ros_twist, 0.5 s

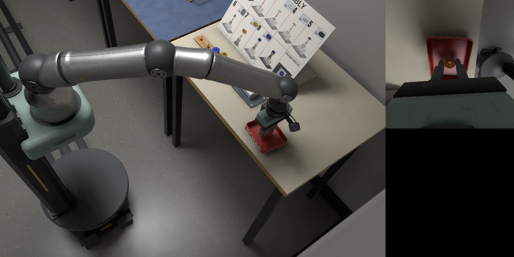R 601 -438 35, 0 -1 -100, -100 -1 0, 29. Base. Camera 6 -800 1030, 33 43 -84, 84 -54 5

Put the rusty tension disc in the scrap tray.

twist: {linear: {x: 0.000, y: 0.000, z: -0.028}, angular: {x: 0.01, y: -0.01, z: 0.00}}
gripper: {position: 0.000}
cmd_vel: {linear: {x: 0.000, y: 0.000}, angular: {z: 0.000}}
